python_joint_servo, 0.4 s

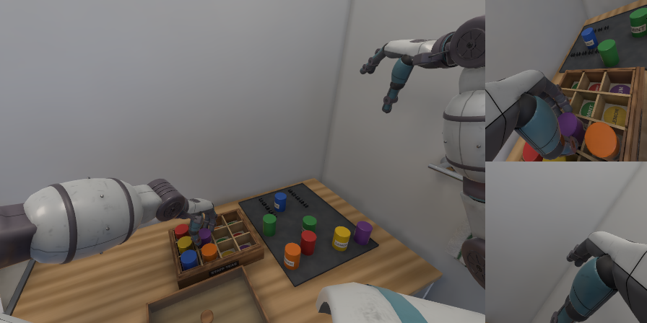R joints 90 -4 -22 109 15 -94 14, 788 99 539, 52 24 -82, 74 35 57, 119, tips 21 -14 152, 30 130 154, 6 130 155. L joints 91 102 -83 119 69 -33 24, 540 565 96, 0 1 -100, -100 8 0, 44, tips 20 -25 153, 34 -89 155, 9 -90 155. Torso joints 408. Base. Camera 62 257 663, 83 28 -48, 30 -95 -3
right.servo_j([1.579, -0.076, -0.378, 1.907, 0.254, -1.635, 0.242])
right.gripper.move(0.119)
right.move_thumb(0.021, -0.014, 0.152)
right.move_index(0.030, 0.130, 0.154)
right.move_middle(0.006, 0.130, 0.155)
left.servo_j([1.587, 1.775, -1.454, 2.069, 1.197, -0.584, 0.425])
left.gripper.move(0.044)
left.move_thumb(0.020, -0.025, 0.153)
left.move_index(0.034, -0.089, 0.155)
left.move_middle(0.009, -0.090, 0.155)
torso.move(0.408)
base.move(0.000, 0.000, 0.000)

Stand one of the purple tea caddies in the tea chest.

left.servo_j([1.576, 1.767, -1.467, 2.064, 1.167, -0.566, 0.447])
left.gripper.move(0.052)
left.move_thumb(0.020, -0.021, 0.153)
left.move_index(0.034, -0.094, 0.155)
left.move_middle(0.009, -0.095, 0.155)
